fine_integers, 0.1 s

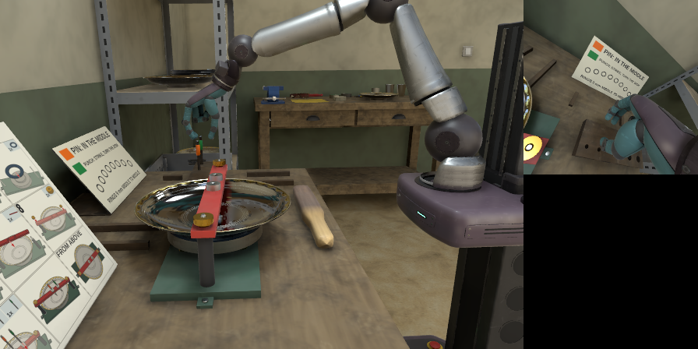R 639 -180 974, 0 -1 -100, 97 -23 0, 32, tips 15 23 124, 24 70 125, 6 70 126, -10 40 66, -22 39 59. Base. Camera 530 814 1147, -5 -96 -28, -100 5 -1
63890,-17995,97443,24563,19478,-176,3218,1464,2315,12414,2373,7034,12533,588,7032,12554,-1000,4029,6580,-2169,3937,5877,0,0,0

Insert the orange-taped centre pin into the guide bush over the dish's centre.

65558,-25880,96959,25847,17873,-96,3197,1471,2325,12415,2370,7041,12531,585,7039,12550,-1004,4020,6501,-2141,3941,5894,12,2,-3
